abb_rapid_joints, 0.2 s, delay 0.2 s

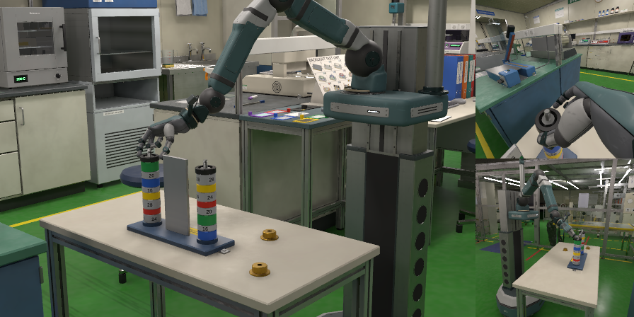R joints 26 50 101 -27 59, 682 -269 218, 66 25 -71, 35 -94 0, 39, tips 15 10 125, 15 83 126, 7 45 63. Torso joints 737. Base. Camera 1730 1159 593, -68 -70 -22, -72 70 -1
MoveAbsJ [26.5,50.2,101.4,-27.4,59.0], vmax, fine, tool0;
g_MoveTo 38.7;
Set_thumb [14.7,10.4,124.5];
Set_index [15.5,83.2,125.7];
Set_middle [6.7,44.8,62.8];
Set_torso [737.5];
Set_base [0.0,0.0,0.0];

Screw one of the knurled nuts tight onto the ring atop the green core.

MoveAbsJ [27.6,44.3,111.7,-29.6,54.1], vmax, fine, tool0;
g_MoveTo 44.8;
Set_thumb [14.7,6.4,124.5];
Set_index [15.5,87.2,125.7];
Set_middle [6.7,44.0,73.2];
